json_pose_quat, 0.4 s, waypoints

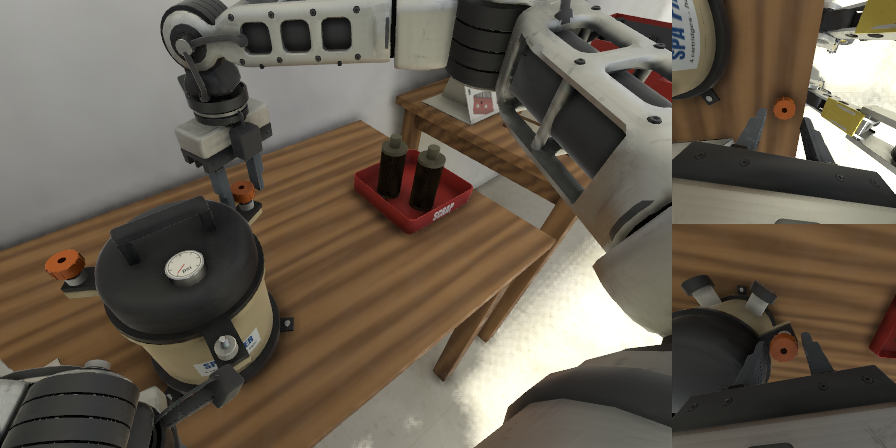R 511 -101 198, 0 0 -100, 44 -90 0, 48. L 237 79 63, 0 1 -100, -100 1 0, 48. Base. Camera 111 -39 507, 62 -34 -70, -48 -88 0
{"right": {"position": [0.511, -0.101, 0.198], "rotation": [0.001, 0.974, 0.226, -0.001], "gripper": 0.048}, "left": {"position": [0.237, 0.079, 0.063], "rotation": [0.003, -0.703, 0.711, 0.001], "gripper": 0.048}, "base": [0.000, 0.000, 0.000]}

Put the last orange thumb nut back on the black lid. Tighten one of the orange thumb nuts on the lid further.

{"left": {"position": [0.237, 0.079, 0.021]}}
